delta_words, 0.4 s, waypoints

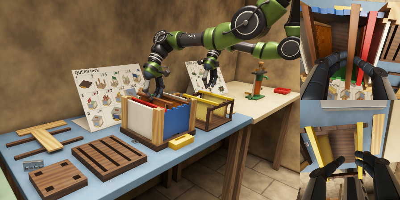R 328 273 1205, 4 100 2, 72 -4 69, 23, tips 0 -21 145, 12 20 146, -12 20 146. L 25 273 938, 7 100 5, -73 9 -68, 11, tips 0 15 145, 12 -13 146, -12 -13 146. Base. Camera 455, 1 29 96, 100 -3 0

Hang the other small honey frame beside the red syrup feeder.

R right 0 close 1t500500500i500500500m500500500 L down 17 near 1 close 11t500485494i500511496m500511496 B500500500
